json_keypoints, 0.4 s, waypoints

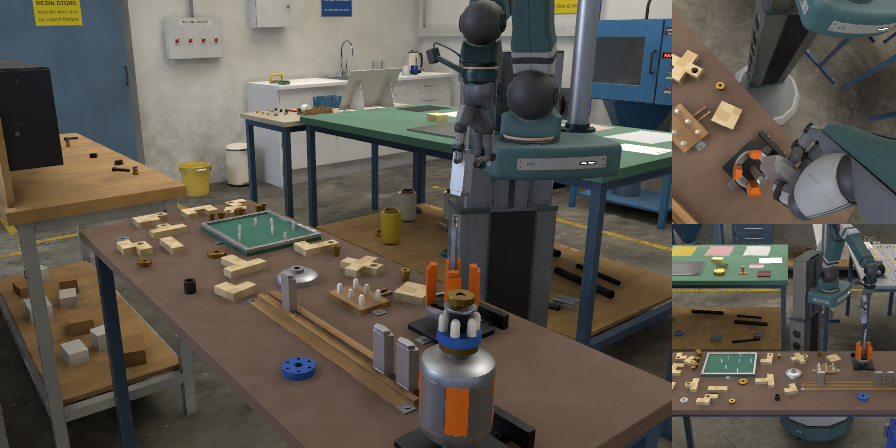R 413 -268 343, 34 -50 -79, -44 66 -61, 12, tips 18 55 118, 24 81 98, 4 83 104. Base. Camera 1526 -570 569, -95 7 -29, 8 100 -2
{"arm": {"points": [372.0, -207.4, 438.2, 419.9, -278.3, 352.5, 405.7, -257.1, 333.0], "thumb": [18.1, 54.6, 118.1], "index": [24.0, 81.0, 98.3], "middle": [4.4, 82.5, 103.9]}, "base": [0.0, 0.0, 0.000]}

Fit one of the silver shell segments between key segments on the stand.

{"arm": {"points": [362.4, -161.6, 363.5, 404.9, -230.0, 274.1, 396.4, -216.5, 262.0], "thumb": [20.0, 66.1, 111.3], "index": [23.8, 78.7, 98.3], "middle": [4.4, 79.7, 103.7]}, "base": [0.0, 0.0, -0.001]}
